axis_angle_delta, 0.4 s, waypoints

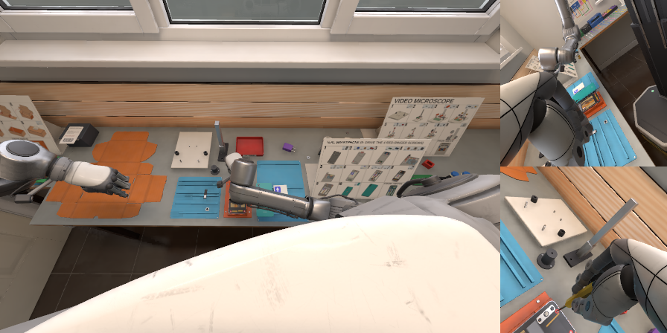R 504 -69 115, 4 -3 -100, 100 6 4, 4, tips 17 38 134, 26 58 135, 8 59 135, -11 38 70. L 451 300 273, -6 -16 -98, 31 94 -17, 0, tips 23 -48 87, 19 -52 135, 6 -47 80, -11 -44 71. Base. Head -18 60. Camera 118 -18 830, 47 -16 -87, -31 -95 0

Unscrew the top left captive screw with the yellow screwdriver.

right position: -0.1 -0.1 -0.3; rotation: -0.01 0.00 1.00 12.4; gripper: 0.0; thumb: 0.3 1.7 -0.5; index: -0.2 -0.9 -0.3; middle: -0.1 -1.1 -0.5; ring: 0.0 0.0 0.0
left position: 0.0 -0.1 0.0; thumb: 0.0 0.0 0.0; index: -0.1 0.0 0.0; middle: 0.0 0.0 0.0; ring: 0.0 0.0 0.0
base: 0.0 0.0 0.0
head: 0.1 0.0
